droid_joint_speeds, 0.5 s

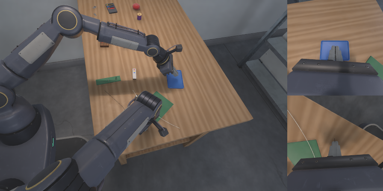R joints -21 68 15 59 143 -68 100, 565 61 13, 2 -3 -100, -80 -60 0, 0. L joints 25 60 30 54 -44 33 171, 766 310 52, 63 -12 -77, -22 -98 -3, 1. Torso joints 399. Camera 476 -145 681, 14 48 -87, 98 -17 7

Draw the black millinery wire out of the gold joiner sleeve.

[0.00, 0.00, 0.00, 0.00, 0.00, 0.00, 0.00, 1.00, -0.05, 0.05, -0.20, 0.01, 0.24, -0.15, -0.09, 1.00, -0.001]
